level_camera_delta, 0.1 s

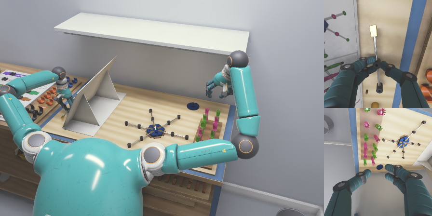R 233 645 946, -15 90 41, -97 -20 9, 31, tips 0 -24 146, 12 24 147, -12 23 147. L -545 932 1220, -1 100 0, -95 -1 32, 6, tips 0 12 145, 12 -12 146, -12 -9 146. Base. Camera 975, 0 60 80, 100 0 0

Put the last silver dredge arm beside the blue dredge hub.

R500500500500500500501t500500500i500500500m500500500 L506464499501503500494t500485493i500514494m500512495 B500500500
